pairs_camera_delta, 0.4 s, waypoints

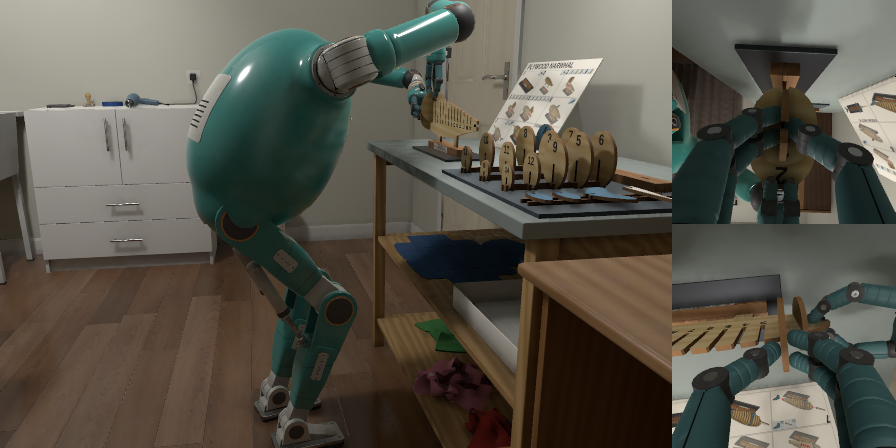R 306 -409 1794, 1 95 33, -11 -32 94, 5, tips 0 -11 145, 12 11 147, -12 12 146. L 299 -353 1866, 13 66 -74, 99 -5 13, 0, tips 0 9 145, 12 -8 146, -12 -8 146. Base. Camera 1017, -1 -97 -24

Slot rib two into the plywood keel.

R: position x=-1 y=-12 z=-2 rotation rx=+1.5 ry=-0.9 rz=+0.2 grip=+8 thumb thumb_x=+0 thumb_y=-5 thumb_z=+0 index index_x=+0 index_y=+5 index_z=+0 middle middle_x=+0 middle_y=+4 middle_z=+0 | L: position x=+0 y=+0 z=+1 rotation rx=+0.0 ry=+0.0 rz=+0.0 thumb thumb_x=+0 thumb_y=-19 thumb_z=-10 index index_x=+0 index_y=+16 index_z=-7 middle middle_x=+0 middle_y=+17 middle_z=-8
